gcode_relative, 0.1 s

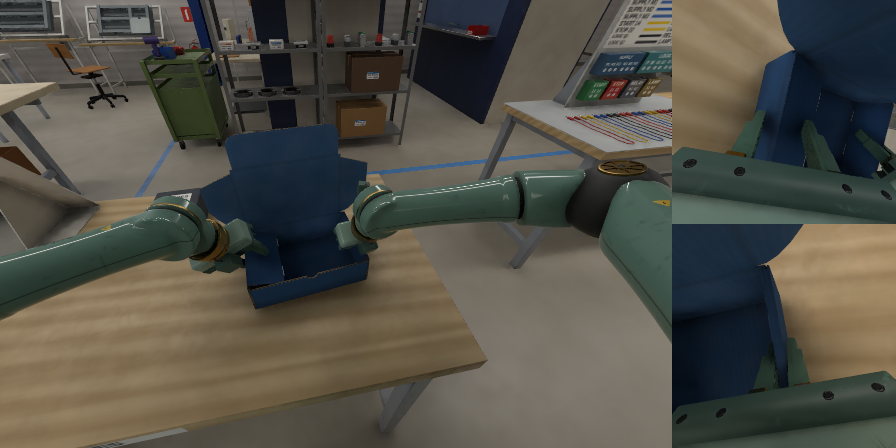R 578 -135 891, 50 6 -86, 14 -99 1, 9. L 548 97 923, 42 -33 -84, 13 -90 41, 46. Base. Head -11 42. Camera 161 -15 1346, 73 -14 -67, -18 -98 0

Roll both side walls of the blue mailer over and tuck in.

T1 G91 G1 X0.0 Y0.0 Z0.0 A0.0 B0.0 C0.0 S8.7
T2 G91 G1 X-0.5 Y1.1 Z-4.1 A3.4 B0.7 C-0.1 S36.0
